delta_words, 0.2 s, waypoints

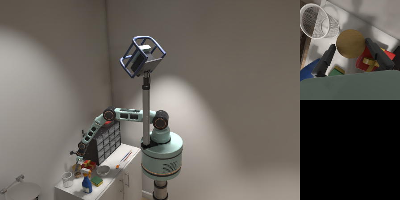R -643 1197 1467, -35 93 -8, -22 0 98, 80. Camera 2107, 0 36 93, 100 0 0

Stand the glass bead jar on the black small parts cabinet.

R right 1 down 35 away 1 tipnear 1 tipleft 3
